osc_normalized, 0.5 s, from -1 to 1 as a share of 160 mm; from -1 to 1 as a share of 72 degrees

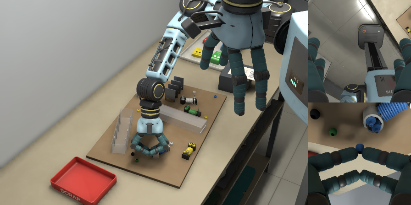R 469 -234 55, 15 38 -91, -94 35 -1, 4, tips 19 -10 109, 19 10 109, -19 7 108, -19 -7 108. L 462 197 635, 0 0 -100, 0 -100 0, 112, tips 19 66 131, 19 -66 131, -19 -66 131, -19 66 131. Base. Camera 766 705 1040, -25 -75 -61, -95 32 0

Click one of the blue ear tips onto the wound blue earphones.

[-0.063, -0.014, 0.001, 0.008, -0.005, 0.041, 0.99, 0.000, 0.000, 0.000, 0.000, 0.000, 0.000, 0.000, 0.000, 0.000, 0.000, 0.000, 0.000, 0.002, 0.000, -0.001, 0.000, 0.000, 0.000, -1.00, 0.000, 0.000, 0.000, 0.000, 0.000, 0.000, 0.000, 0.000, 0.000, 0.000, 0.000, 0.000, 0.000, 0.000, 0.000]
